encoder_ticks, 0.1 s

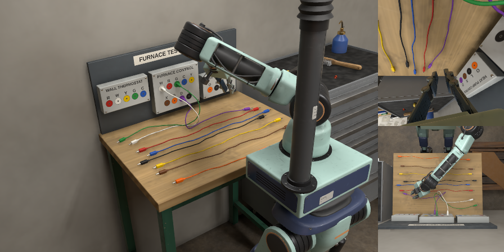R joints -45 62 -70 100 47 36 29, 610 -142 129, 26 -50 -82, 89 46 0, 21. Torso joints 407. Base. Camera -622 742 785, 77 -42 -48, -51 -86 -6
1532,2756,1251,3189,2581,2452,2376,21,407,0,0,2048

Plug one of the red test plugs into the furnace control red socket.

1572,2808,1237,3157,2583,2497,2460,21,407,0,0,2048
